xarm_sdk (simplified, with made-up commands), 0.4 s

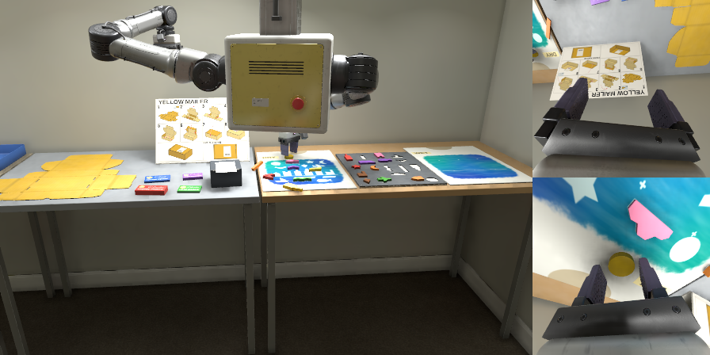R 527 37 40, 0 0 -100, -85 53 0, 52. L 366 515 446, 0 0 -100, 0 100 0, 94. Base. Camera -1267 -189 613, 92 17 -36, 18 -98 -1
right.set_servo_cartesian([527.2, 36.9, 39.5, 179.9, 0.1, -122.1])
right.set_gripper_position(472)
left.set_servo_cartesian([366.0, 514.8, 446.4, -180.0, 0.0, -180.0])
left.set_gripper_position(850)
base.move(0.0, 0.0, 0.0)

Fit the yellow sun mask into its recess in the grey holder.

right.set_servo_cartesian([527.1, 37.0, 28.0, 179.8, 0.1, -122.1])
left.set_servo_cartesian([365.9, 514.7, 446.7, -180.0, 0.0, -180.0])
base.move(0.1, 0.0, 0.0)
